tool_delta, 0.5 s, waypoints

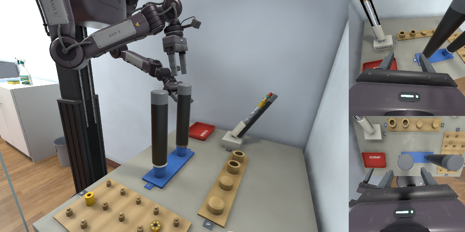R 21 64 666, 17 98 -8, -43 0 -90, 75. L 60 219 821, 56 54 -62, -74 0 -67, 70. Base. Camera 420, 1 34 94, 100 -3 0

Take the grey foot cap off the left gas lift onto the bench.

R515497526500498501495 L528605546469506519500 B500500500
